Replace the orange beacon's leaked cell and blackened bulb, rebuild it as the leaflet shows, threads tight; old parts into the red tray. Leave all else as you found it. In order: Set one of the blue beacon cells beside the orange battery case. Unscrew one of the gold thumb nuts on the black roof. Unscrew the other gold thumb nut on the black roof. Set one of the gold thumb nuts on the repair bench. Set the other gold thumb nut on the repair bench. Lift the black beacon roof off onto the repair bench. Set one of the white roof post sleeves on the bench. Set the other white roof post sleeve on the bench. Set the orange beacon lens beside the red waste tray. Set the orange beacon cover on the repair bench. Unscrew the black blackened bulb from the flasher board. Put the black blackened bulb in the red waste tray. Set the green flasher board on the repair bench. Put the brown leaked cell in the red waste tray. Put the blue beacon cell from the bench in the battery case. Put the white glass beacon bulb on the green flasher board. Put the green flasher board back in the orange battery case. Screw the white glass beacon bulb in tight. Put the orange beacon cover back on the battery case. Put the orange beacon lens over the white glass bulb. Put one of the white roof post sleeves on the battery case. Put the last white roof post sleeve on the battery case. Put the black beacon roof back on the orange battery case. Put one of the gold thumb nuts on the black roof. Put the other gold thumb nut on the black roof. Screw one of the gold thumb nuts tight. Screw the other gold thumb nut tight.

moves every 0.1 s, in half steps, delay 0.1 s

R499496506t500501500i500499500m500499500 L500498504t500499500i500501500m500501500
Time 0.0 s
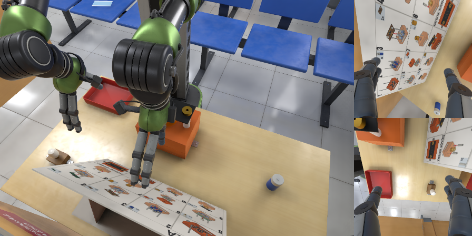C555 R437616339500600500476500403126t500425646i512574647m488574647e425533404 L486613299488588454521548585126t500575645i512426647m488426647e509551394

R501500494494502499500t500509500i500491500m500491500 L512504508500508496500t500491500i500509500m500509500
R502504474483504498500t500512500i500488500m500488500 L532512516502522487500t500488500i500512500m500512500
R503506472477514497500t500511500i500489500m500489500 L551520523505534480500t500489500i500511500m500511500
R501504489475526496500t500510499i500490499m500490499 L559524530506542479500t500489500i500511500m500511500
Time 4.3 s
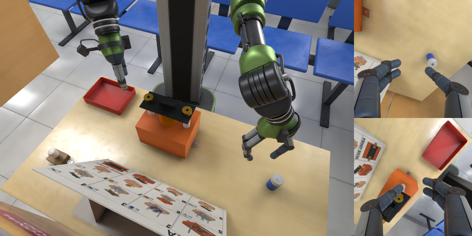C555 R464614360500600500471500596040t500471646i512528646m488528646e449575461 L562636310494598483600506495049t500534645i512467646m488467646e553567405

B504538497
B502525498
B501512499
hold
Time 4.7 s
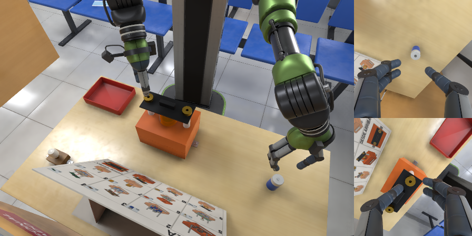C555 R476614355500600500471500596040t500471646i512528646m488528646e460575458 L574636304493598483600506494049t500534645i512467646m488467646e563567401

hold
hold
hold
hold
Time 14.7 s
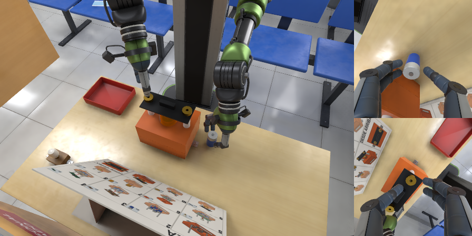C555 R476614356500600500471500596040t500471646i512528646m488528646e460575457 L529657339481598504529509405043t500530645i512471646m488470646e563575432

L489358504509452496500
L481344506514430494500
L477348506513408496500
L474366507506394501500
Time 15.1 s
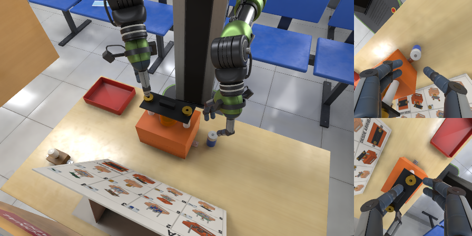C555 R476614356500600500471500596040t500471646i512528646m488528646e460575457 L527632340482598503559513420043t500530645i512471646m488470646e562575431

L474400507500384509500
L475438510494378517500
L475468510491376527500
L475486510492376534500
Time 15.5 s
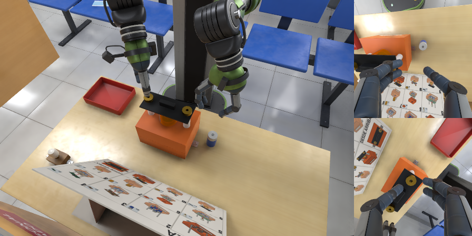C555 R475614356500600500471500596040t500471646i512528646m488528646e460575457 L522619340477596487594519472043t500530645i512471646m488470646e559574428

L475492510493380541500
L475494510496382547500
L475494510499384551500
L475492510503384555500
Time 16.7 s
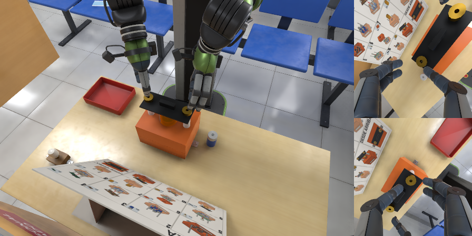C555 R475614356500600500471500596040t500471646i512528646m488528646e460575457 L509615342480589458474536590043t500530645i512471646m488470646e559574426

L481494506543422513500
L488496505525452508500
L496498504512476504500
L499498502504492502500
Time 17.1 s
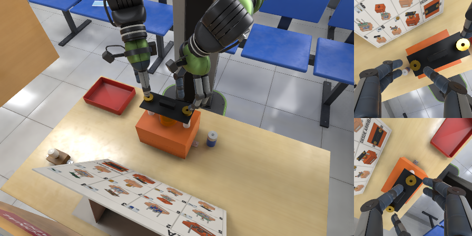C555 R475614356500600500471500596040t500471646i512528646m488528646e460575457 L506615343488595472438515577043t500530645i512471646m488470646e558574423

hold
hold
R504520497 L500510500514500494500
R508540493500498500500 L498524499526500488500
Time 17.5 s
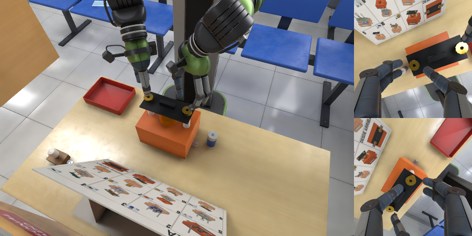C555 R476615356500600500471500596040t500471646i512528646m488528646e460575457 L506615343489596474436513576043t500530645i512471646m488470646e558573422

R511556492 L496536498535500484500
R508558493 L495542497535500484500
R504548497 L496542498529500488500
R502534501 L499538502520500492500
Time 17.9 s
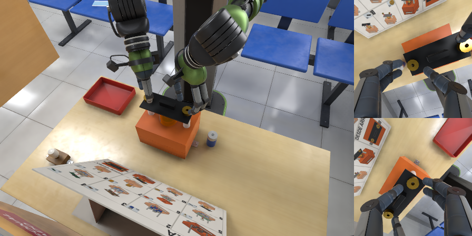C555 R477623354500600500471500596040t500471646i512528646m488528646e460574457 L506621342496600491437505577043t500530645i512471646m488470646e553570412

R503518504 L501530503513500496500
R502508505 L501520503508500497500
L499512502
hold
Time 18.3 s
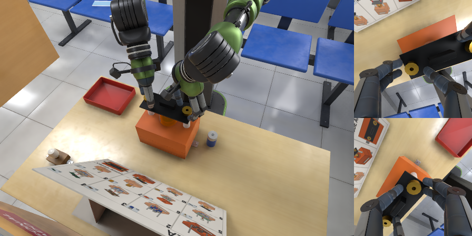C555 R477626354500600500470500596040t500471646i512528646m488528646e460575457 L506626343499600499437500577043t500530645i512471646m488470646e552569409

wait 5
L502498501
L502500501
hold
hold
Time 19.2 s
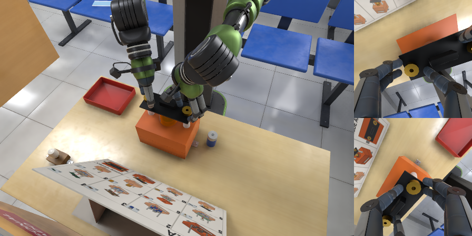C555 R477626354500600500470500596040t500471646i512528646m488528646e460575457 L506626343499600499437500577043t500530645i512471646m488470646e552569409

L500502500501500498500t500501500
L500504500t500501501
hold
Rt500500499
L501504503t500501501
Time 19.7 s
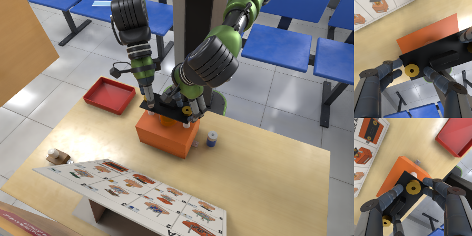C555 R477626355500600500470500596040t500471645i512528646m488528646e460574457 L506626342500600500437500577043t500531645i512471646m488470646e552569408

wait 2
R500498500t500507499i500495500m500495500 L502498501t500497500i500503500m500504500
R500494500500498500500t500520494i500485496m500485496 L502494501t500488500i500511500m500512500
Rt500533485i500474491m500474491 L502494501498498499500
Rt500535481i500470488m500470488 L500494500t500492500i500507500m500507500
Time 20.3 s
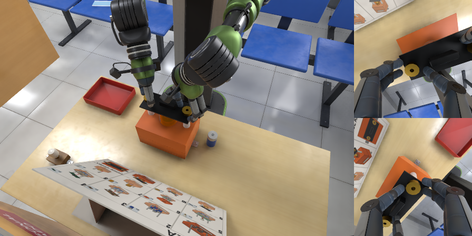C555 R477626354500600500470500595023t500480643i512520645m488520645e460575457 L506626342500600500437500577032t500525646i512476646m488476647e552569408

R500496504500498500500i500476490m500475490 L499496502500498500500t500490497i500508498m500508498
R502494505500490500500t500529485i500477491 L499496502500490500500t500478490i500516494m500517494
R502494505500454500500t500524489i500482494m500479493 L501498503500454500500t500468481i500524489m500526488
R502496505500412500500t500528486i500479492m500476491 L502496501500412500500t500471483i500521490m500524489
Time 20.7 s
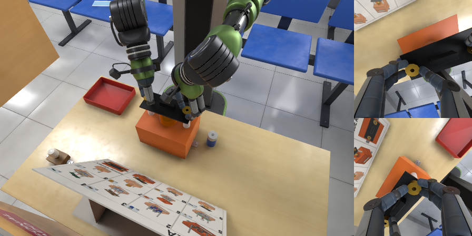C555 R477626354500600501464499593019t500482642i512517644m488518645e460574456 L506626342500600500431500573018t500518644i512483645m488482646e552569409

R502496505500374500500t500532482i500476489m500474488 L502496501498374499500t500471484i500522491m500525489
R502496505498354499500i500477489 L502494501500354500500t500470484i500522491m500525489
R502496505499346497500m500475488 L502494501499346502500t500468483i500524490m500527488
R502496505499344497500 L502494501499344502500t500468482m500526488
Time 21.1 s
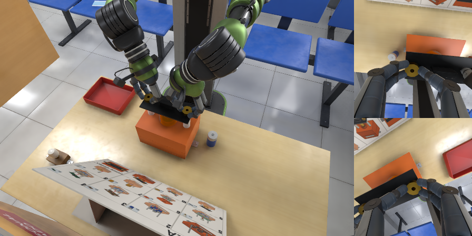C555 R477626354498600501416498554018t500481642i512516644m488517645e460573449 L506626342502600501402501518017t500518644i512484645m488483646e557573420

R500496504499346497500 L502494501497346501500
R500496504501350498500 L502496501497352501500t500469483i500522490m500524489
R500496504502384496500 L501494503496386503500t500470484
R500496504504430497500 L499494502496432503500
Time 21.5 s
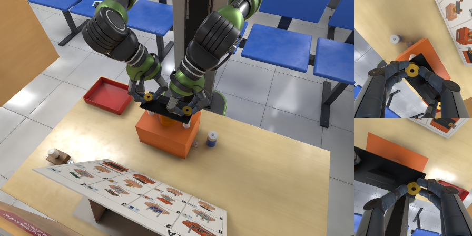C555 R477626355498600499404498474018t500481642i512516644m488518645e460569436 L506626342501600502421502439017t500518644i512484645m488483646e560574429

Lt500471485i500521491
Rt500530484i500480491m500477489 L499494502497490501500
Rt500525489i500484494m500481492 Lt500474487i500518492m500521491
Rt500522490i500486494m500483493 Lt500480492i500514495m500516494
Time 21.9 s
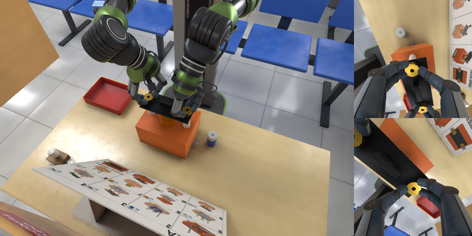C555 R477626355499600500411499454018t500482642i512516644m488518645e460568433 L506626342500600501435501424017t500518644i512484645m488483646e560575430

Rt500515495i500490497m500488496 Lt500487495i500509497m500511496
Rt500504499i500497499m500497499 Lt500497499i500503499m500503499
R499496502498514499500t500499500i500500499m500501500 L501496503500514500500t500501500i500499500m500499500
R499498502498556499500t500499500i500501500 L500496504500556500500t500502500i500498500m500498500
R499498502500600500500 L500498504500598500500t500503500i500497500m500498500
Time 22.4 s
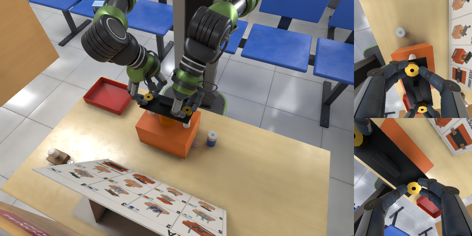C555 R477626355499600500408499462023t500479643i512518645m488520645e460569435 L506626342500600501429501430022t500521645i512482646m488480646e560575430

R499498502500632500500t500500499 L500498504500632500500m500498500
R501498503500646500500 L498500504499648502500t500501499
R501498503498654499500t500501499i500499499 L499498502499654502500
R500498500498654499500t500502499 L497498501501656503500
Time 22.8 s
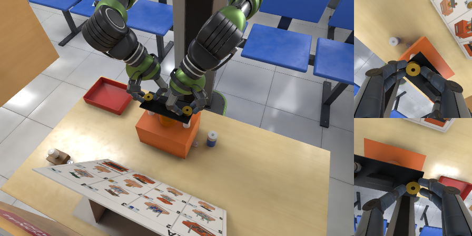C555 R477626355499600502407498537024t500478643i512519645m488520645e459573447 L506626342502600500400502499027t500523644i512480646m488478646e558573422

R500498500496652500500t500503499 L499498502501652503500i500499500m500499500
R501498498496642500500 L499498502502644501500
R501498498494604499500 L501496503502604501500t500500501i500498500
Rt500503499i500499500 L500496504503560499500t500501501i500498500m500498500
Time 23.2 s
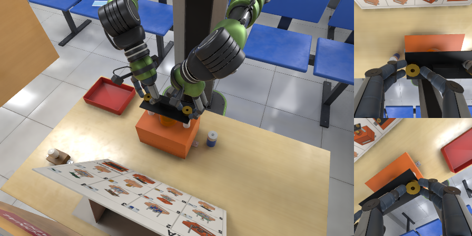C555 R477626354500600502461498592024t500478643i512519645m488520645e460574456 L506626342500600499429501570028t500523644i512479646m488478646e553570410

Rt500503499 L500498504503524499500t500502501i500498500
Lt500502501i500498501
R503498504499502502500i500498500
hold
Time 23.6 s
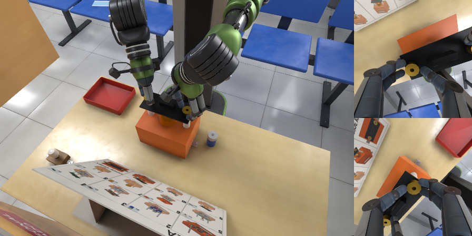C555 R477626354500600500470500595023t500479642i512519645m488520645e460574457 L506626342500600500437500577031t500525645i512476646m488476646e552569408

Ri500497500 Lt500501500
R501498503t500503500i500497499
Rt500494503i500503501m500498501 Lt500495500i500506500m500505500
L502498501t500495500
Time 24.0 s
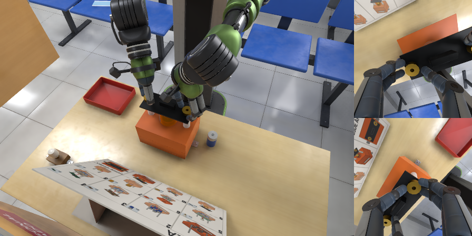C555 R477626354500600500470500596024t500479643i512519645m488520645e460574457 L506626342500600500437500577031t500525645i512477647m488477646e552569408

R501498503502498501500 L502498501500498500500
Rt500511497i500491498m500493498 Li500503499
R501500503500478500500t500528488i500479492m500482492 L502498501500478500500t500489496i500509497m500509497
R501500503500436500500t500538478i500470486m500472486 L500498500500436500500t500480491i500516494m500516494
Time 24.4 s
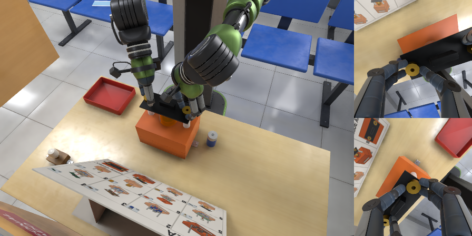C555 R477626354499600501468499595020t500480644i512518645m488517645e460574457 L506626342500600500435500576022t500521645i512482646m488480646e552569408

R501498503500394500500t500529484i500476489m500477489 L500498500498394499500t500484493i500511496m500512496
R501498503500364500500t500529484i500474488m500478489 L500498500498364499500t500484494i500510496m500512496
R499496502501350498500t500530484i500472487m500476489 L502496501500350500500t500483493i500511496m500513495
R499496502499344497500t500530483 L502496501499344502500t500481492i500513495m500515495
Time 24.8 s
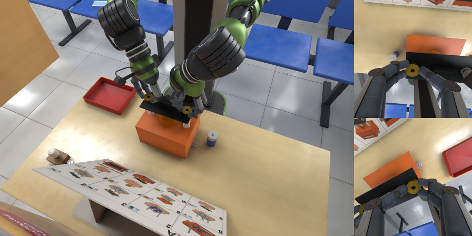C555 R477626355498600501417498556018t500482642i512518645m488515644e460573451 L506626342502600500402502521019t500519644i512484646m488482646e556572418

R499496502500344496500m500477489 L502496501499344502500t500480492
R499496502500348496500t500530484 L500496500497350501500
R500496500502362496500 L500496500496364503500
R502496501501404498500 L499496502495404502500
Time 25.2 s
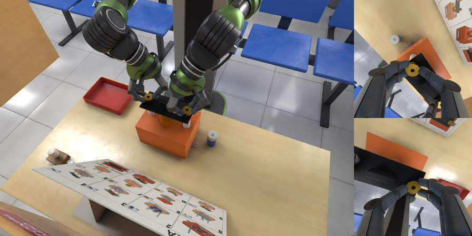C555 R477626355499600499405498468018t500482642i512518645m488515645e459570438 L506626342501600502424502435019t500519644i512484646m488482646e559574428

R502496501501446498500 Lt500482493i500512496m500514495
L499496502
Rt500529484i500473487m500478489 Lt500484494i500512496m500513495
Li500512496
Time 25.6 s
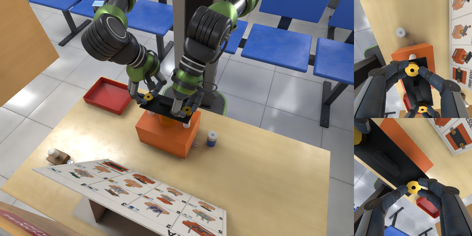C555 R477626355499600499411499454018t500482642i512518645m488515645e460569434 L506626342501600501435501424019t500519644i512484646m488482646e560575430

R501498503500500500500 Lt500485495i500511496
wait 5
Rt500528485m500478490
hold
hold
R502498501t500519492i500481493m500485494 Lt500490496i500507497m500509497
R503496499500508500500t500505499i500495499m500496499 L499498502500508500500t500498499i500502499m500502499
R503496499500546500500t500499500i500501500m500501500 L499498502500546500500t500501500i500499500m500499500
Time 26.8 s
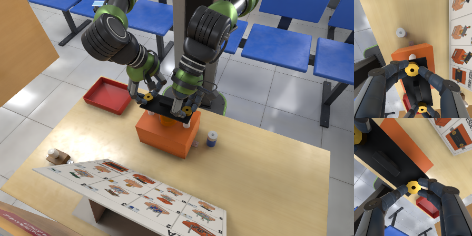C555 R477626355499600499410499456020t500481643i512519646m488517645e460569434 L506626342501600500433501426021t500519645i512482646m488480646e560575430

R503498499500592500500t500498500i500502500m500502500 L501498503500590500500t500502500i500498500m500498500
R501498498500628500500 L501498503500628500500t500503500i500497500m500497500
R500498500500646500500 L501498503502646501500t500503500i500497500m500496500
R502498501498654499500m500498499 L498498504501654503500t500502500i500497500m500497500
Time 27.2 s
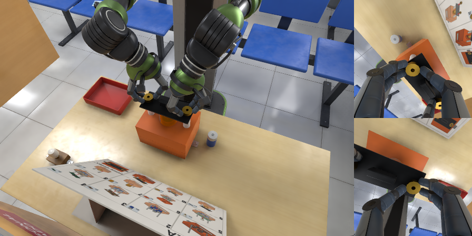C555 R477626355498600501403497522024t500478643i512520645m488519645e459572443 L506626342502600500401502484028t500523645i512479646m488477646e559574425

R501498503498656499500t500501499 L499498502501656503500
R501498503496652498500 L499498502501652503500t500501500i500497500
R500498500496646500500t500502499 L499498502502646501500t500501500
R501498498494612499500 L498496504502614501500
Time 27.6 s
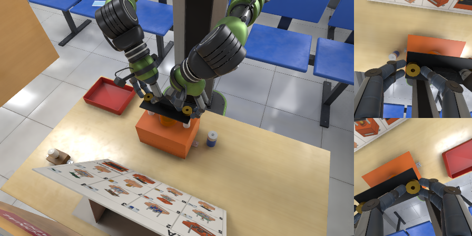C555 R477626355499600503444497583024t500478643i512520645m488518645e460574454 L506626342501600498416502555031t500524645i512477646m488476646e554571413

R501496498496568500500 Lt500501500
Rt500502500 L500498504503530499500
Rt500502500
Lm500499500
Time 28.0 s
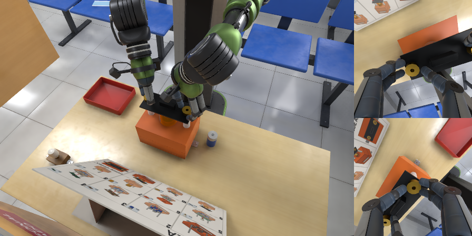C555 R477625354500600501470499596024t500479643i512521646m488519645e461574456 L506626342500600499436501577032t500525645i512476646m488476646e552569408

L502498501
R501500503t500495502i500497501m500503501 Lt500496500i500505500m500505500
Rt500494503 Lm500505500
R500500504500498500500t500497502i500501501m500501501 L501498503500498500500t500496500
Rt500516495i500489496m500488497 Lt500496500i500503500m500504500
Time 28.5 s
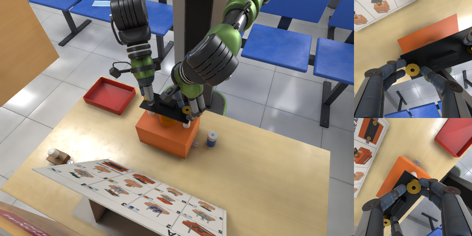C555 R477625354500600501470499596028t500475645i512520647m488521646e461574456 L506625342501600500437501577026t500522645i512480646m488479647e552569408

R501500503500484500500t500532485i500478490m500476491 L499500502500484500500t500492497i500506498m500507498
R501500503500444500500t500537479i500471486m500470486 L500500500500446500500t500480491i500515494m500516494
R501498503500402500500t500530483i500474488m500476489 L500500500498402499500t500473486i500521491m500522490
R499498502500370500500t500531484i500472487m500476489 L500498500498368499500t500477489i500517493m500520492
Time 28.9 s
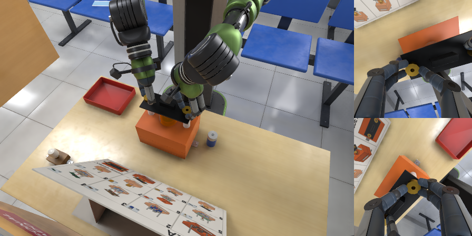C555 R477626355499600502456498590018t500481643i512518645m488515645e460574455 L506626342501600500425501567019t500519644i512484645m488481646e553570411

R501496503498352499500t500530485i500473488m500477490 L502496501498352499500i500516494
R499496502499344497500t500529485i500474488m500478490 L502496501499346502500
R499496502499342497500t500528486i500475489 L502496501499344502500
R499496502501344498500m500479491 L502496501497346501500
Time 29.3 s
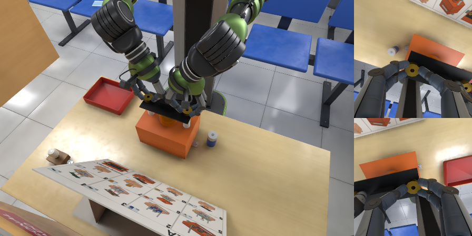C555 R477626355497600501405497531018t500481643i512518645m488515645e459572445 L506626342502600501400503493018t500519644i512484645m488482646e558574423

R501496503501356498500t500527487i500476489m500480491 L500496500496356503500t500478490
R502496501502396496500 L499496502495396502500
R502496501502440496500
L499496502497476501500t500479491
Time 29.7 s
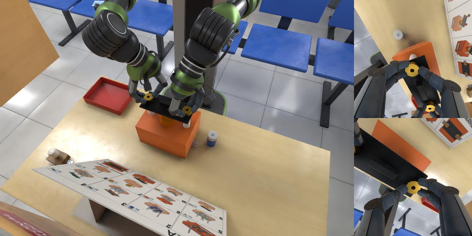C555 R477626355498600499408498460018t500481643i512518645m488515645e460569435 L506626342501600502430502428018t500518644i512484645m488482646e560575429

Rt500526488i500476490
hold
hold
Lt500480491i500515494m500519493
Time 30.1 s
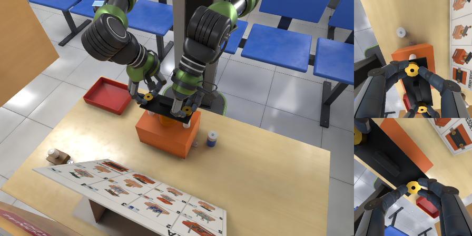C555 R477626355499600499411499454018t500481643i512518646m488515645e460569434 L506626342501600501435502424018t500518644i512484645m488482646e560575430

R501498503t500525488m500480491
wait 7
R502498501t500518492i500483493m500486494 Lt500486494i500511496m500514495
R502498501500508500500t500505499i500495499m500496499 L499496502500508500500t500496499i500503499m500504499
R503498499500546500500t500499500i500501500m500501500 L499496502500546500500t500501500i500499500m500499500
R503498499500592500500t500498500i500502500m500502500 L498498504500590500500t500502500i500498500m500498500
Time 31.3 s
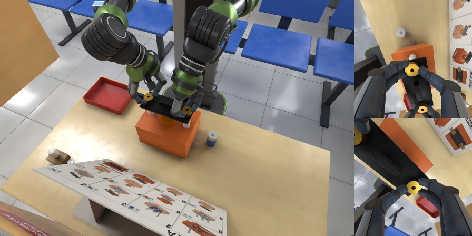C555 R477626355498600500406498465022t500479644i512519646m488517646e460569435 L506625342501600501426502433022t500520644i512482646m488480646e560575429

R503498499500628500500t500498500i500502500m500502500 L500498504500628500500t500503500i500497500m500497500
R502498501498646499500 L500498504499646502500
R502498501498652499500 L499498502501654503500
R501498503498656499500i500501500m500499499 L499498502501656503500
